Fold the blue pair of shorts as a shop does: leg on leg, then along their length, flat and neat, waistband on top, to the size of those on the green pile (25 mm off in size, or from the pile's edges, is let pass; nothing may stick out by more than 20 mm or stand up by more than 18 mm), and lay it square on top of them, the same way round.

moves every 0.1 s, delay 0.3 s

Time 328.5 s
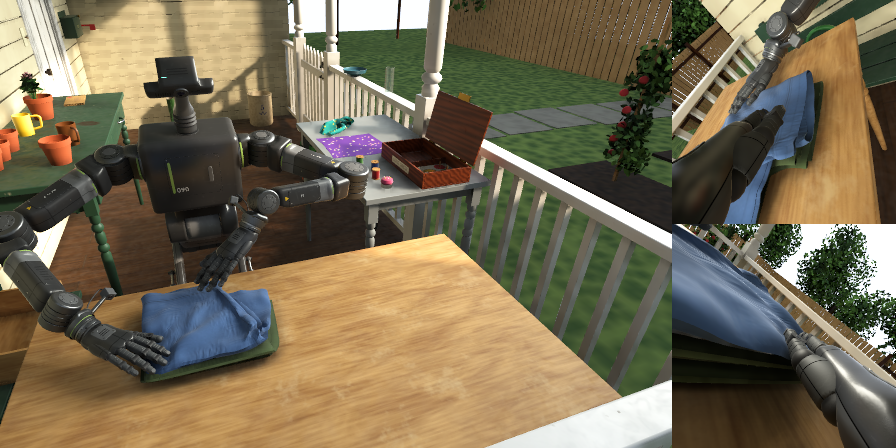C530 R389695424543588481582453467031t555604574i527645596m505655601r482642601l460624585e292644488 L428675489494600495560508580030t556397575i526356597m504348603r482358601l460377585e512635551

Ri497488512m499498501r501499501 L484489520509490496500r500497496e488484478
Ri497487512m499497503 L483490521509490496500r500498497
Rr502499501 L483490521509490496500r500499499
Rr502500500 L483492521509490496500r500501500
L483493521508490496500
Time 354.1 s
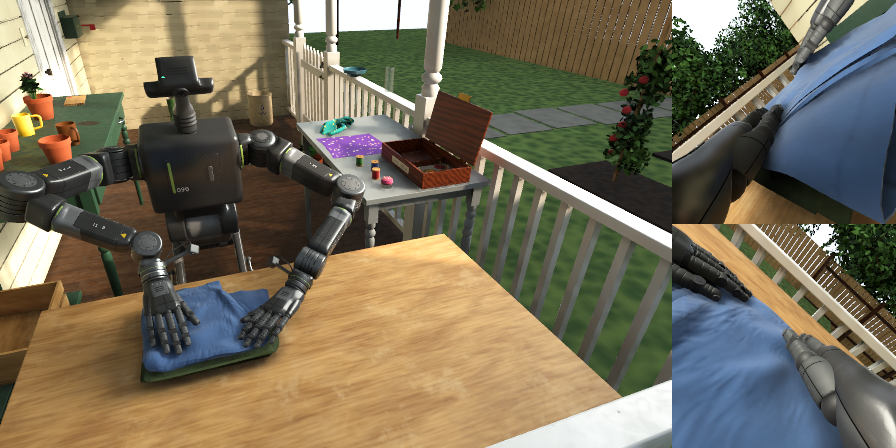C530 R405686441512597479545476414029t556604575i527643597m505651605r482645598l460624585e317612477 L457695447476588459542547577029t554396573i527356595m504347602r482357599l461377585e510648554

R499506500m499504495 Lt502504505r500501500
Rm499504494 Lt502504505i499506507m501502501
Lr500501500
R500501499m500503494l499500499 Lr500501500
R500502498m500503494l499500499 Lt502504505
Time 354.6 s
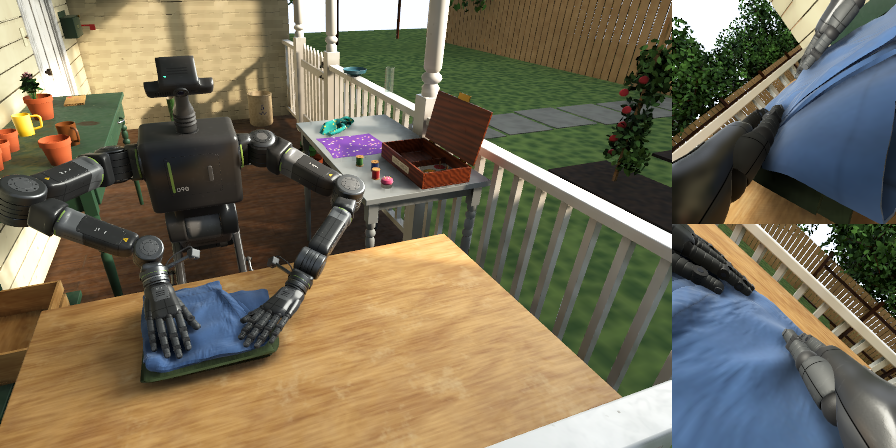C530 R405689441512597478545475414030t556604575i527644597m504653602r482645597l460624584e317614476 L457695447476588459542548577029t555396574i527356596m504347603r482357600l461377585e510648554

R501503497500500500500m500504493l499501498 Lm501500500r500497495
R501504496i500499501m500504492l500501498 Li498506506r501500498
R502504495500500500500m500503495l500501498 Lr500497493
R502503494500500499500i500498501m500500499r500499501l500501497 Lr501499496
R502503494500500499500m500499501l499502495 Lr500496491
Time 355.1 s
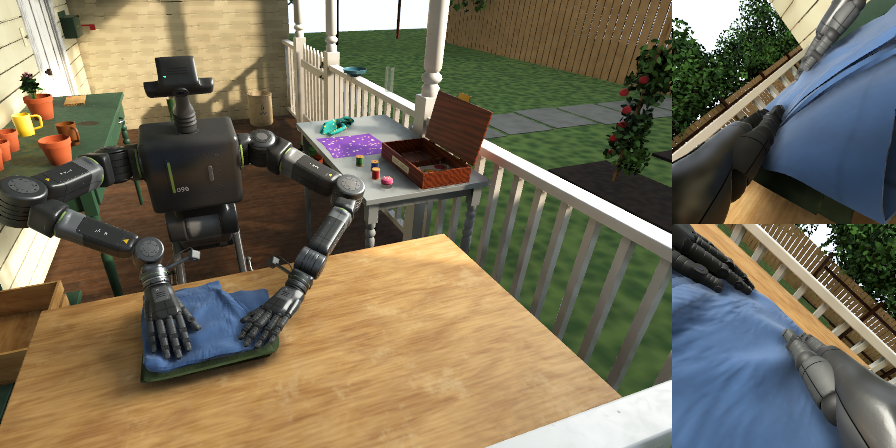C530 R406690440512597477545474414031t556604575i527644596m504655600r482645597l460623586e318615476 L457695447476588458542548577029t555396574i527356597m504348602r482357600l461377585e510648554

R502503494500500499500l499503494 Lt503504505i498507507r500497495
R502503494500500500500l499503494 Lm500500501r500499499
R502503494500500500500l499504492 Lr500501504
R502503495500500500500l499504491 Lr500502504
R501503496t499500500i499500501l499504491 Lt503505505r500502504
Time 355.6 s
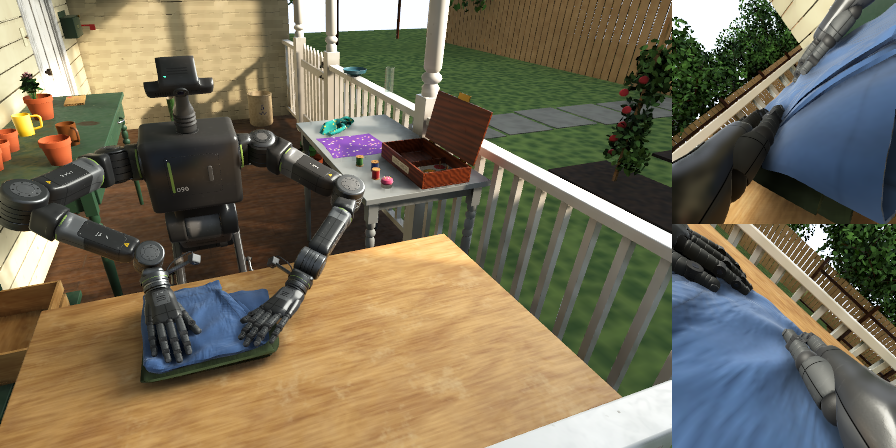C530 R407690438513596475544471415029t556604575i527643597m504653603r482645597l460624584e318617476 L457695447475588459542548577029t555396574i527356596m505347602r483353592l461377585e510648554

Rm500502496
R500502498501500500500m500502496l501497505 Li499507507
Rm500502495l501495509 Lr500501502
R500501499m500503493l502494510
Ri500500501m500503493l501497505 Lr500502502
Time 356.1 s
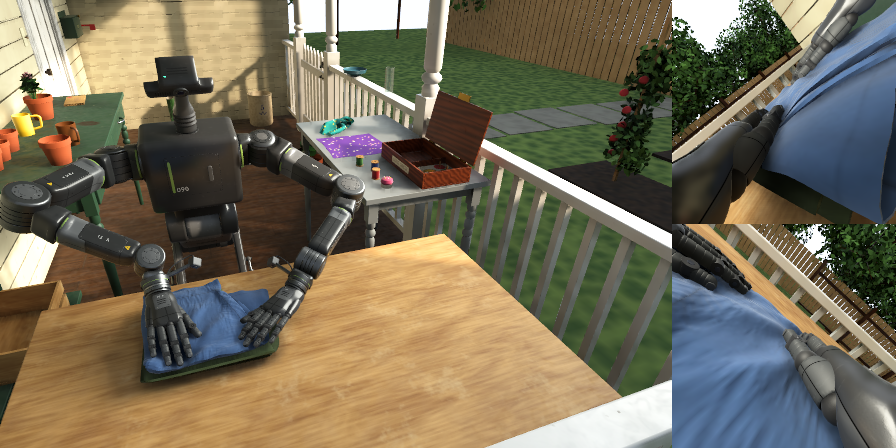C530 R407691436513595473544470416029t555604574i526643597m504653603r482645597l459628575e319618476 L457695447476588459542548577030t555396574i527356596m504347602r483354596l461377585e510648554

R500502500t500501500m500500501l501498504
R500505500m500500502 Lm500501500
R500507500i501500500m500499503l501497503 Lt502504505
R500509500i501500499m500497504l500499501 Lt501504505
R500510500l501498502 Lt500503505
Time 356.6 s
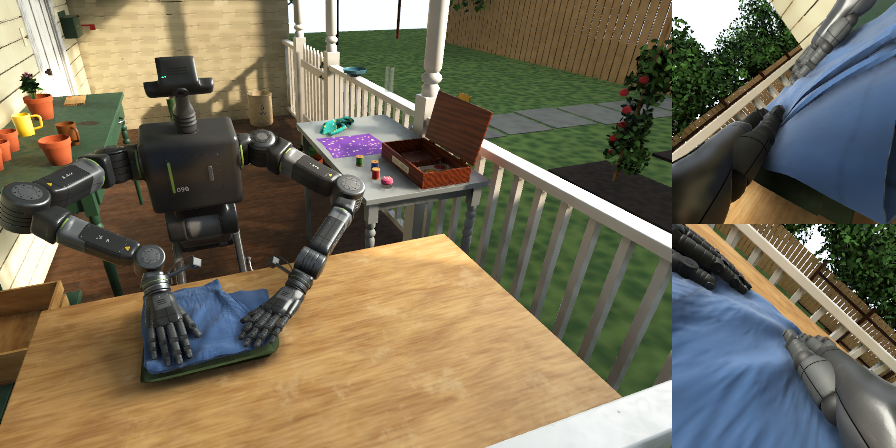C530 R407691436514595473544470416031t556604574i526644596m504656597r483645597l460624584e319618476 L457695447476588459542548577030t555396574i527357597m505347602r483355597l461377585e510648554

R500510500l501497503 L501518502t500503505
R499511500l501496504 Lt499503505i499506508m500499500r499501502
R499512500i501499500m500497503r500498502l501496504 Lt498503505
R499513501i501499500m500497504l501496505 Lt498502505m500500501
R499514501i501499499r500498503 Lt497502504
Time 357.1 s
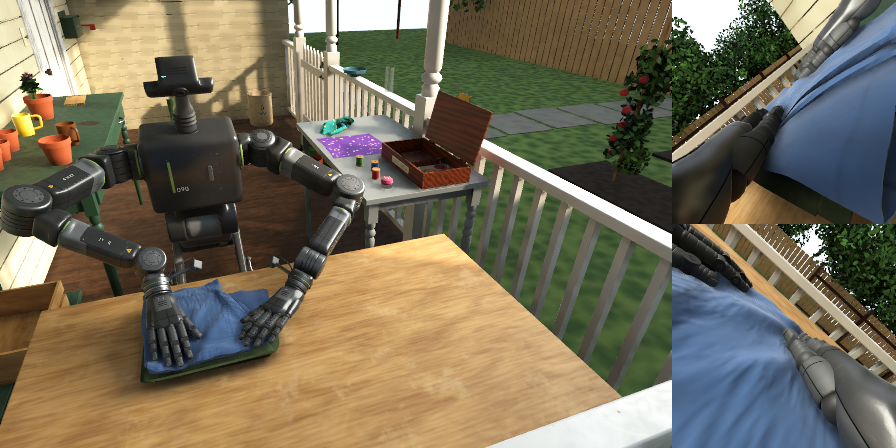C530 R408693436514595471544468416031t556604574i527645595m504655600r482646596l460624583e319621476 L457695447476588459542548577029t554396574i526356596m504347602r483355597l461377585e510648554

R499514501i501499499 Lm500501501
R499514501505500502500t499499501i501500498m500496505 L502518501i501506506r501501500
R499515501i501500497m500495505r500497504l502495506 Lt498502504i501506506
R499515501i502501496r500496504 Lt497501504i501506505r501500499
R499515501t500499502m500494506r499496504l502494507 Li501507506m501501501r501501500
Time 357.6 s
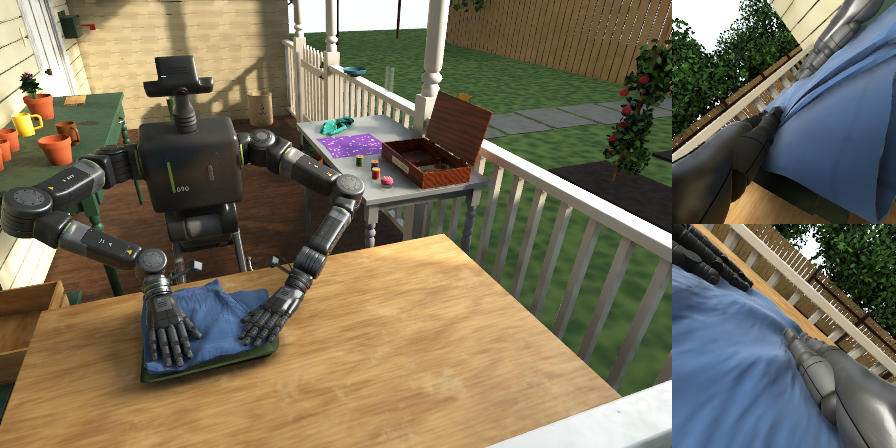C530 R408693436515594469543466417031t555605574i527646594m504655600r482646596l460624583e319622475 L456695447476588458542548577029t552396575i525357597m504346602r481355598l461377585e510649554

R499516501i501499500m500494507r500495505 Lt498502504i502507505
Ri499498504 Lt499502503r500501501
Ri499497506m500493508l502493508 Li503505503m501501500
Ri499497505m500493508r500495506 Li502504503r500501502
Rt500499503i499497505m500493508 L502518501t498502504i501506505r500501501
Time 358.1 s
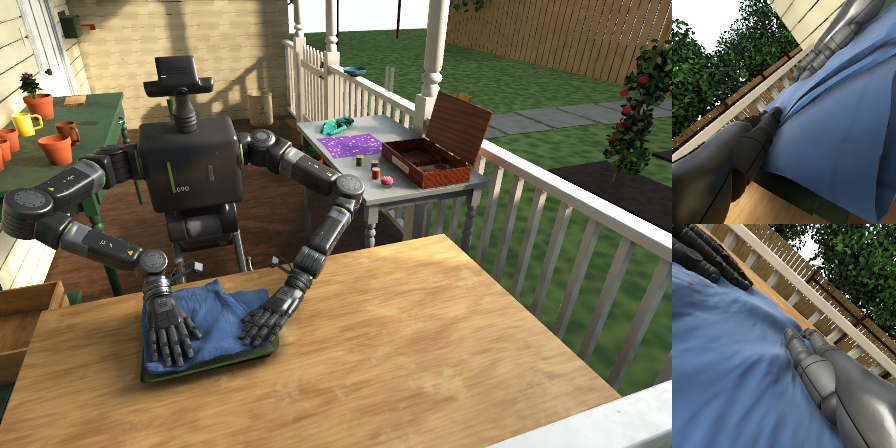C530 R408694435515594468543465417031t555604573i528646591m504655599r482646596l460624583e319623475 L456695447476588458542548577029t552395575i526356597m504347602r483356597l461377585e510648554

Rm500493508l503493508 Li501506506
Ri499496505m500493508r500495505l503493508 Li501507507r499501501
Rt501498502m500492508r500495505 Li501507508m500501502
R498515502t500499502l503493507
R498511502508500503500i498496504l503493507 Lt497502505i501507509m500500502
